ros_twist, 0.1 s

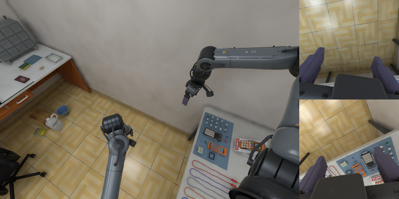R 373 -523 1127, 0 0 -100, 4 -100 0, 94. L 456 -81 1074, 0 0 -100, 0 -100 0, 94. Base. Camera 213 -49 1730, 43 -39 -82, -68 -74 0

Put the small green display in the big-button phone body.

right_twist: {linear: {x: -0.013, y: -0.014, z: -0.017}, angular: {x: 0.00, y: 0.00, z: 0.44}}
right_gripper: {position: 0.094}
left_twist: {linear: {x: 0.000, y: 0.000, z: 0.000}, angular: {x: 0.00, y: 0.00, z: 0.00}}
left_gripper: {position: 0.094}
cmd_vel: {linear: {x: 0.000, y: 0.000}, angular: {z: 0.00}}
